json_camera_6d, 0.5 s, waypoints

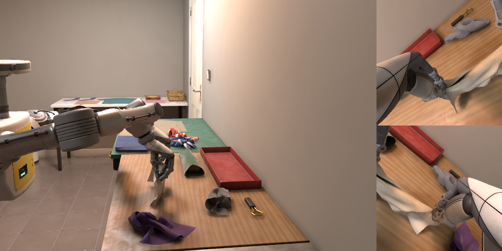R -104 186 1281, -11 97 19, 98 8 19, 0, tips 17 44 134, 24 52 135, 7 55 135, -11 52 131. L -126 147 1463, -12 97 20, -99 -10 -10, 0, tips 18 -45 134, 24 -56 136, 7 -54 136, -12 -51 131. Base. Camera 571, 1 -98 -21
{"right": {"position": [-0.104, 0.186, 1.281], "rotation": [-0.175, -0.210, 0.962, 0.978, 0.077, 0.195], "gripper": 0.000, "thumb": [0.017, 0.044, 0.134], "index": [0.024, 0.052, 0.135], "middle": [0.007, 0.055, 0.135], "ring": [-0.011, 0.052, 0.131]}, "left": {"position": [-0.126, 0.147, 1.463], "rotation": [0.081, 0.209, -0.974, -0.989, -0.101, -0.104], "gripper": 0.000, "thumb": [0.018, -0.045, 0.134], "index": [0.024, -0.056, 0.136], "middle": [0.007, -0.054, 0.136], "ring": [-0.012, -0.051, 0.131]}, "base": [0.000, 0.000, 0.000]}

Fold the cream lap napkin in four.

{"right": {"position": [-0.071, 0.216, 1.292], "rotation": [-0.177, -0.205, 0.963, 0.965, 0.154, 0.210], "gripper": 0.000, "thumb": [0.021, 0.075, 0.120], "index": [0.021, 0.038, 0.127], "middle": [0.006, 0.045, 0.130], "ring": [-0.011, 0.052, 0.131]}, "left": {"position": [-0.092, 0.177, 1.474], "rotation": [0.081, 0.205, -0.975, -0.978, -0.174, -0.118], "gripper": 0.000, "thumb": [0.021, -0.075, 0.120], "index": [0.021, -0.037, 0.127], "middle": [0.005, -0.043, 0.130], "ring": [-0.012, -0.051, 0.131]}, "base": [0.000, 0.000, 0.000]}
